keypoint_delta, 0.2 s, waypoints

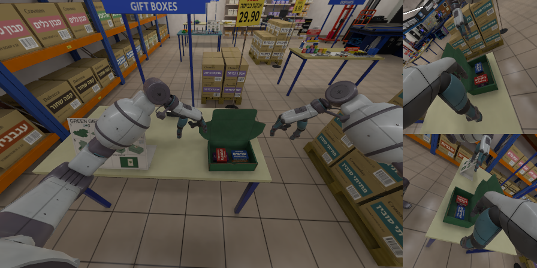R 399 469 462, 1 100 1, -97 0 25, 46, tips 22 12 153, 21 103 155, 8 54 93. L -43 452 461, 0 100 1, -97 0 -26, 74, tips 22 6 153, 21 -122 154, 9 -54 93. Base. Head 8 45. Camera 1499, 0 71 71, 100 0 0

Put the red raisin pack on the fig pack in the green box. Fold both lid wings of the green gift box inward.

R500499502500500501499500499t500500500i500500500m500500500 L501500502503499502495499497t500500500i500501500m500500500 B500500500
